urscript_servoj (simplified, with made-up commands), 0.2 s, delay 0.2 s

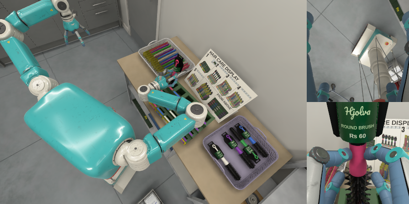R joints 83 42 -84 124 -3 -115 -123, 530 -171 285, 95 -30 0, -21 -67 -71, 39, tips 0 -17 122, 18 0 122, 0 35 123, -35 0 122. L joints 109 96 -91 99 -67 99 8, 401 457 317, 1 -1 -100, 96 -30 1, 126, tips 0 73 123, 73 0 123, 0 -73 123, -73 0 123. Torso joints 439. Base. Camera -6 -357 981, 40 23 -89, 56 -83 4
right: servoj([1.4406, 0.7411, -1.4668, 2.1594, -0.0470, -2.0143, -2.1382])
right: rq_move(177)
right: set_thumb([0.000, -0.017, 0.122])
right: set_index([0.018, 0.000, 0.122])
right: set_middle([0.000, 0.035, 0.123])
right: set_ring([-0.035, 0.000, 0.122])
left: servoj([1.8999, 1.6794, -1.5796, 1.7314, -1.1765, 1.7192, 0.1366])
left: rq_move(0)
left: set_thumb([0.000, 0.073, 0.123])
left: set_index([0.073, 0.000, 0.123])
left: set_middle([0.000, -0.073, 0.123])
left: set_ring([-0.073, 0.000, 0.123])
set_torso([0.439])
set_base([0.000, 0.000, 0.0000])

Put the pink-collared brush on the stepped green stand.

right: servoj([1.4391, 0.7279, -1.4677, 2.1243, -0.0518, -2.0103, -2.1328])
right: rq_move(206)
right: set_thumb([0.000, -0.007, 0.118])
right: set_index([0.002, 0.000, 0.113])
right: set_middle([0.002, 0.016, 0.117])
right: set_ring([-0.016, 0.000, 0.117])
